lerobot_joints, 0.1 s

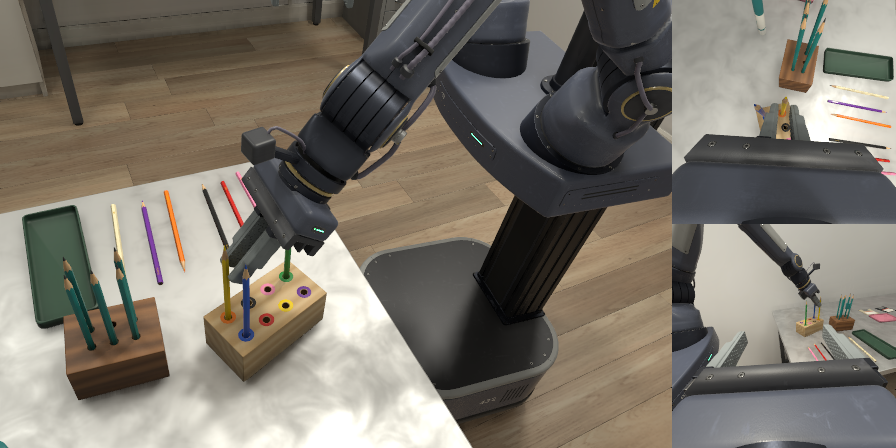R joints 23 34 1 107 62 81 34, 437 -126 256, 8 99 -7, 100 -8 2, 110. L joints -21 47 -45 91 46 13 141, 643 306 152, 60 11 -79, 18 -98 0, 16. Torso joints 538. Camera 711 698 628, -29 -64 -71, -94 31 11
{"right_j1.pos": 22.9, "right_j2.pos": 34.2, "right_j3.pos": 1.3, "right_j4.pos": 107.4, "right_j5.pos": 61.9, "right_j6.pos": 80.5, "right_j7.pos": 34.3, "right_grip.pos": 100, "left_j1.pos": -21.4, "left_j2.pos": 46.7, "left_j3.pos": -44.6, "left_j4.pos": 91.1, "left_j5.pos": 46.0, "left_j6.pos": 12.9, "left_j7.pos": 140.8, "left_grip.pos": 14, "t1.pos": 537.9}

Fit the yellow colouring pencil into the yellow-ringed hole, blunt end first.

{"right_j1.pos": 22.9, "right_j2.pos": 34.2, "right_j3.pos": 1.3, "right_j4.pos": 107.4, "right_j5.pos": 61.8, "right_j6.pos": 80.6, "right_j7.pos": 34.3, "right_grip.pos": 100, "left_j1.pos": -18.8, "left_j2.pos": 48.7, "left_j3.pos": -42.5, "left_j4.pos": 88.8, "left_j5.pos": 46.8, "left_j6.pos": 12.1, "left_j7.pos": 139.9, "left_grip.pos": 14, "t1.pos": 538.0}
